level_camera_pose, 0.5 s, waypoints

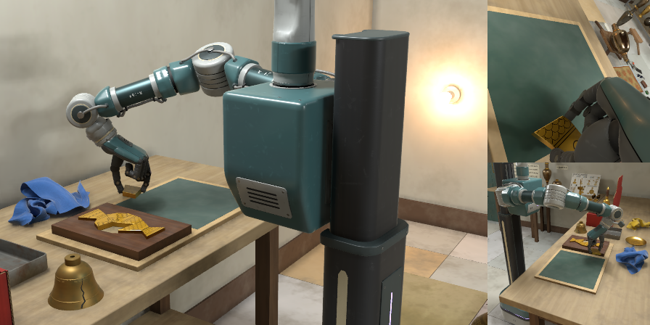R -272 503 1474, -2 100 0, 99 2 14, 23, tips 15 19 125, 16 72 126, 7 44 63, -10 41 57, -22 41 51. Base. Camera 571, 0 29 96, 100 1 0
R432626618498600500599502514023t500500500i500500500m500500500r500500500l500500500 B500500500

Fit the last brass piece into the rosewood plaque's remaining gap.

R431623601495600503583505444009t502512498i501488497m500500499r499502499
